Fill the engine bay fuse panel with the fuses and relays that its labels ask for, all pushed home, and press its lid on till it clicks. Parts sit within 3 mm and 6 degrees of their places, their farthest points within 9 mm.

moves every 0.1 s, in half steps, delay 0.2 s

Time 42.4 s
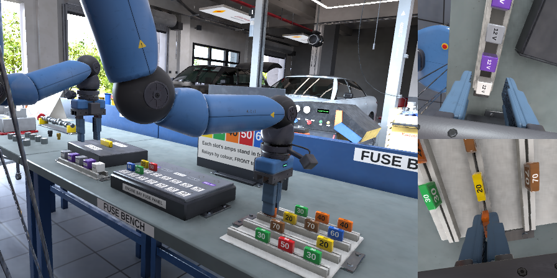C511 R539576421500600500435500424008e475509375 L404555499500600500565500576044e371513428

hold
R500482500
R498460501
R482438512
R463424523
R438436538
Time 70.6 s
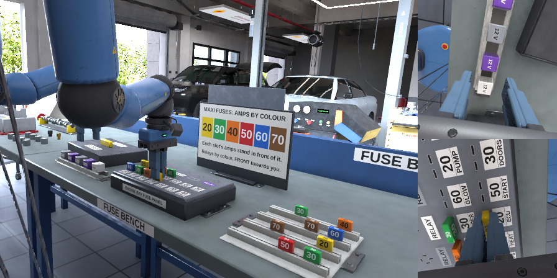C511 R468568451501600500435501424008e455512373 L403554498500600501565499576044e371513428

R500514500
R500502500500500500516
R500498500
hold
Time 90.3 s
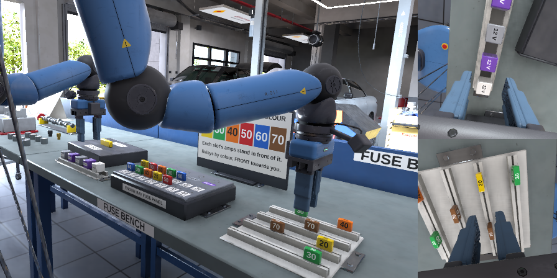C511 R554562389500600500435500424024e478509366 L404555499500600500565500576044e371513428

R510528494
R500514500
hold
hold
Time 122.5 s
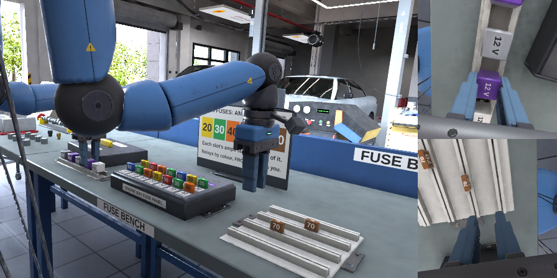C511 R526556403501600500435501424024e458513362 L404574500500600500565500576029e371513427

L533426484
L558432476
L579450467
L591470462
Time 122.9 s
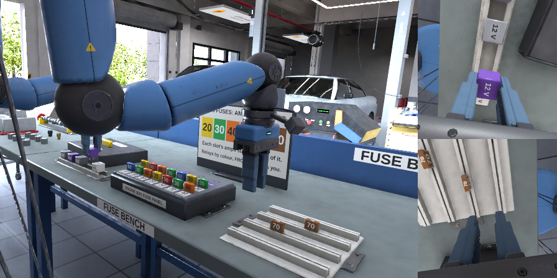C511 R526556403501600500435501424024e458513362 L409561498500600500565500576029e371513429

L596482459
L596492457
L596498457
L598500458
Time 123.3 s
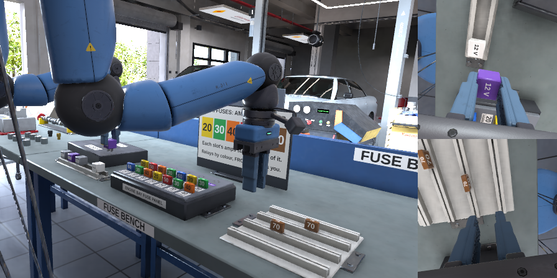C511 R526556403501600500435501424024e458513362 L429554489499600500565500576029e375513434

L598498458
L598500458
L598500458
L598500458
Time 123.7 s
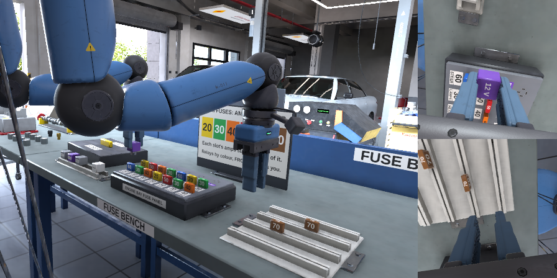C511 R526556403501600500435501424024e458513362 L450554480499600500565500576029e385512439

L598500458
L598500458
L596500457
L596498457
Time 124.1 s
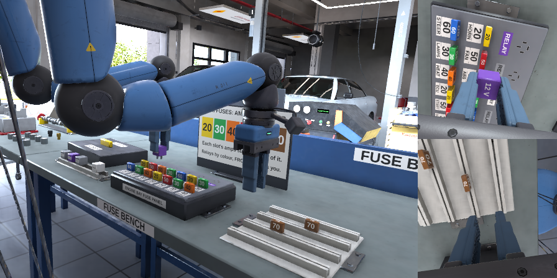C511 R526556403501600500435501424024e458513362 L471554470499600500565500576029e400508441

L596498457
L598502460
L593506460
L577516467
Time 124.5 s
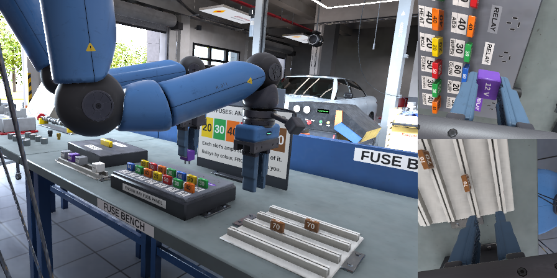C511 R526556403501600500435501424024e458513362 L492554461499600500565500576029e418500442

L559526474
L531528485
L509524496
hold
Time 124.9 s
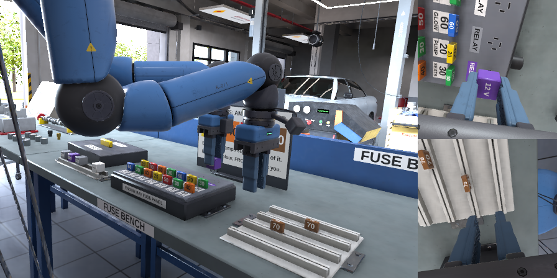C511 R526556403501600500435501424024e458513362 L508559454499600500565501576029e430492441

hold
L498500501
hold
L500502500
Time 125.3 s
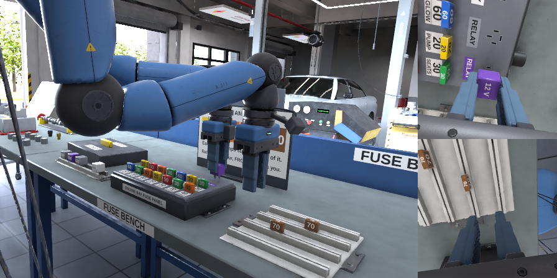C511 R526556403501600500435501424024e458513362 L508561454500600500565500576029e430492441

L500506500
L499510502
L499510502
L500508500
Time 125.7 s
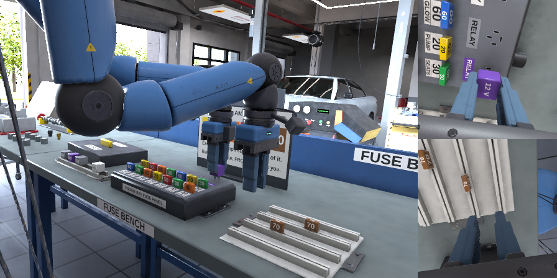C511 R526556403501600500435501424024e458513362 L508562454500600500565500576029e430492441

L498510499
L498514499
L500520500
L498528499
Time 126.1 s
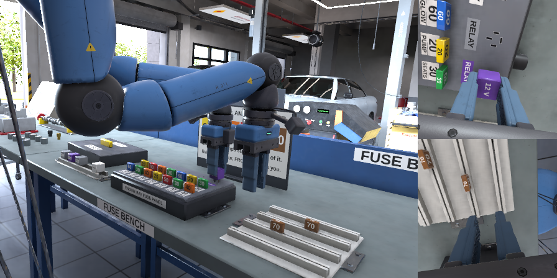C511 R526556403501600500435501424024e458513362 L508564454500600500565500576029e431491441

L500534500
R503502503499500502500 L498540499
L498540499
hold
